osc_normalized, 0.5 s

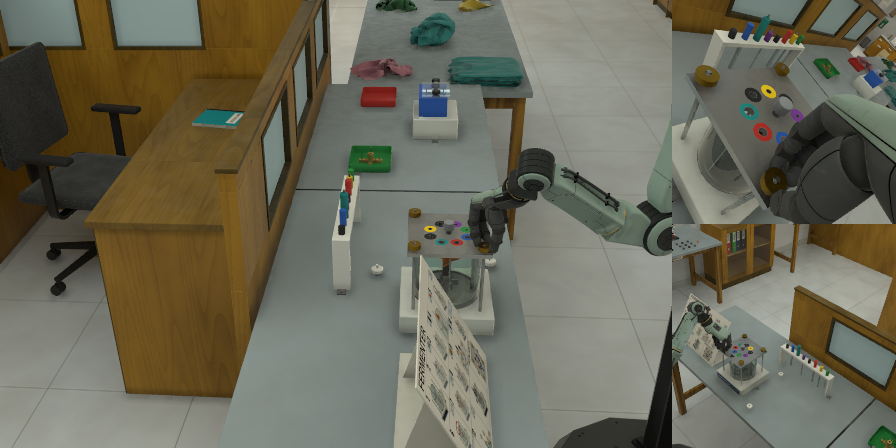R 446 -192 234, 0 0 -100, -1 -100 0, 15, tips 13 38 148, 30 76 151, 7 68 147, -13 52 68. Base. Camera 1325 1107 1151, -32 -81 -49, -92 39 -3

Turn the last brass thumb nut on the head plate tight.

[0.000, 0.000, 0.000, 0.000, 0.000, 0.000, 0.65, -0.071, -0.119, 0.022, 0.020, 0.084, 0.016, 0.001, 0.054, 0.011, 0.000, 0.000, 0.000, 0.000, 0.000, 0.000]
